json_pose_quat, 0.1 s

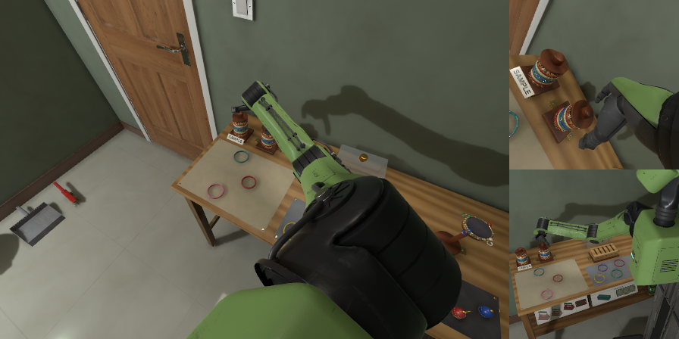R 516 -573 145, -23 -17 -96, 59 -80 0, 55, tips 15 -1 125, 15 94 126, 7 43 74, -10 40 66. Base. Head -46 54. Camera 101 -54 735, 41 -43 -80, -72 -69 0
{"arm": {"position": [0.516, -0.573, 0.145], "rotation": [0.045, 0.940, 0.309, -0.138], "gripper": 0.055, "thumb": [0.015, -0.001, 0.125], "index": [0.015, 0.094, 0.126], "middle": [0.007, 0.043, 0.074], "ring": [-0.010, 0.040, 0.066]}, "base": [0.000, 0.000, 0.000], "head": [-0.809, 0.934]}

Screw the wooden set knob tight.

{"arm": {"position": [0.520, -0.579, 0.143], "rotation": [0.070, 0.909, 0.376, -0.165], "thumb": [0.014, -0.001, 0.125]}, "head": [-0.807, 0.934]}
